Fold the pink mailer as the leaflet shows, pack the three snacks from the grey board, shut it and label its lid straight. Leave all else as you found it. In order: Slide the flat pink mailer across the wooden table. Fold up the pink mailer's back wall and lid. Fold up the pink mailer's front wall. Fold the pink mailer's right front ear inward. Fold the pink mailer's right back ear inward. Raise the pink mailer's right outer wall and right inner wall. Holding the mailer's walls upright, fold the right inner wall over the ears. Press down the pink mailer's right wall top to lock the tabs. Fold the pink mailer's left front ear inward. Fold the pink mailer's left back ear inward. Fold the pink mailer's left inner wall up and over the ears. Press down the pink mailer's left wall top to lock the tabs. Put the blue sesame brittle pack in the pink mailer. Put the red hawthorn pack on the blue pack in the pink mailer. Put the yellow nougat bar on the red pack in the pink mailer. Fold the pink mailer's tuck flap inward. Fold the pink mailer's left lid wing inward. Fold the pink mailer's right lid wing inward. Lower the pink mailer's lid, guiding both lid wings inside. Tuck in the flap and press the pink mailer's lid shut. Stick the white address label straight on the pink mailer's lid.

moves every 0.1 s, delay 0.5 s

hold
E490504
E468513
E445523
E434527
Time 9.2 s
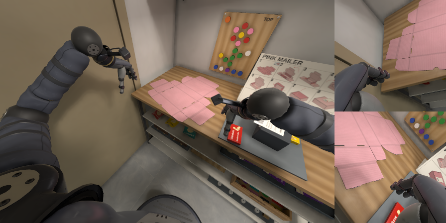C545 R567590326500600500529500596096t515488623i521606624m504606625r487607622l472604602e629562265 L461570366500600500471500404096t515512623i521394624m504394625r487393622l472396602e395566310 E517546

E446522
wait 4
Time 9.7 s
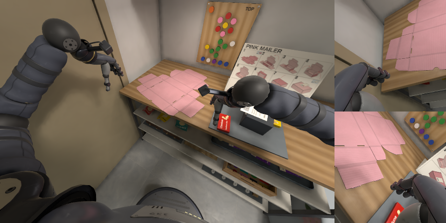C549 R549589336500600500512500599096t515488623i521606624m504606625r487607622l472604602e621561288 L437569357500600500488500401096t515512623i521394624m504394625r487393622l472396602e383565290 E506550

hold
hold
hold
R500498500 L500498500
R500494500e500494500 L500494500e500494500
R500488500e500488500 L500488500e500487499
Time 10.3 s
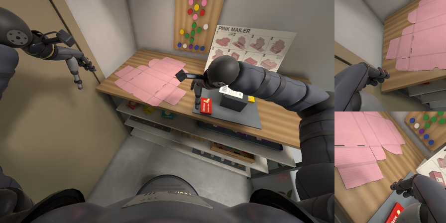C552 R537588341500600500501500600096t515488623i521606624m504606625r487607622l472604602e614560301 L424568350500600500499500400096t515512623i521394624m504394625r488393622l472396602e377564277 E500553

R500482500e500482500 L500482499e500482499
R500478499e500478500 L500478499e500479500
R500474499e500475501 L500474500e501476502
R500473500e500476501 L500472500e501476503
R500477500e500479500 L500477500e501479501
R500478500e500479500 L500479500e500479500
R500478500e500479500 L500479500e500478500
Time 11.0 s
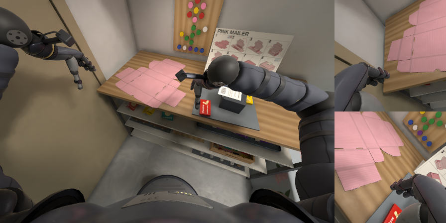C552 R537588341500600500501500600096t515488623i521606624m504606625r487607622l472604602e614559301 L424568349500600500499500400096t515512623i521394624m504394625r487393622l472396602e377563277 E500553

R500478500e500478500 L500478500e500478500
R500479500e500478500 L500478500e500478500
R500479500e500478500 L500478500e500478500
R501479500e500479500 L500479499e500479500
R500481500e500481500 L500481499e500481499
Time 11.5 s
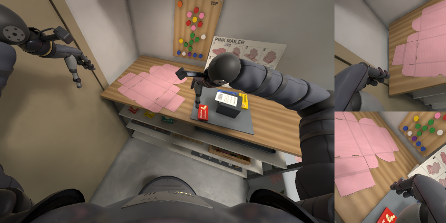C552 R537586341500600500501500600096t515488623i521606624m504606625r487607622l472604602e614558301 L424566350500600500499500400096t515512623i521394624m504394625r488393622l472396602e377562277 E500553

R500481500e500480500 L500481500e500480499
R500478500e500478500 L500479500e500478500
R500479500e500479500 L500479500e500479500
R500480499e500480500 L500480500e500480500
R500482499e500481499 L500481500e500480499
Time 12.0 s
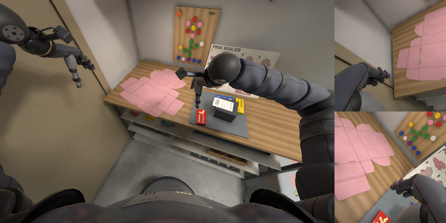C552 R537586341500600500501500600096t515488623i521606624m504606625r487607622l472604602e614558301 L424566349500600500499500400096t515512623i521394624m504394625r488393622l472396602e377562277 E500553

R501485500e501482499 L500485500e499480497
R500490500e501487499 L501490500e499486497
R500496500
hold
hold
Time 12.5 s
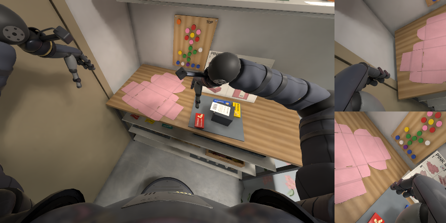C552 R537587341500600500501500600096t515488623i521606624m504606625r487607622l472604602e614558301 L424566350500600500499500400096t515512623i521394624m504394625r488393622l472396602e377562277 E500553

hold
hold
R487508501499494498500 L499518507498497502500
R473517502498488495500 L499537515497495504500
R467522504498485494500 L499546519496494505500
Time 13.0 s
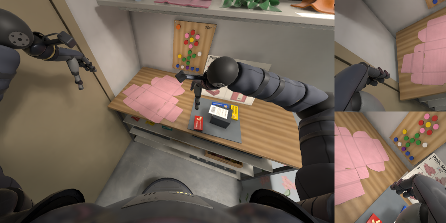C552 R537589341500600500501500600096t515488623i521606624m504606625r487607622l472604602e614560301 L424568350500600500499500400096t515512623i521394624m504394625r488393622l472396602e377564277 E500553

R467521505498485494500 L498546519496493505500
R468521503498485494500 L499545518496493505500
R469520501498485494500 L500543517496494505500
R469520501498485495500 L500544517497494505500
R470519502498486495500e475503511 L499541517497494505500
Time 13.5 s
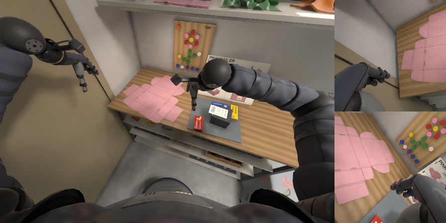C552 R530594342505600498489502599096t515488623i521606624m504606625r487607622l472604602e607563306 L423578354496600497504497400096t515512623i521394624m504394625r487393622l472396602e379569279 E500553

R481512502499492497500 L499526510498496503500
R494503501500497499500 L500508503
L501499499
R502499498
hold
